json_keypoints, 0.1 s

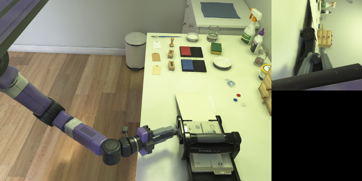R 370 -590 82, 49 -86 -14, 30 2 95, 24. Camera -165 -495 863, 70 6 -71, 8 -100 -1
{"arm": {"points": [310.9, -486.8, 98.4, 362.9, -590.6, 60.7, 376.2, -589.8, 103.0]}}

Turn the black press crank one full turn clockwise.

{"arm": {"points": [319.2, -487.8, 104.4, 381.5, -590.9, 103.1, 378.0, -591.3, 122.9]}}
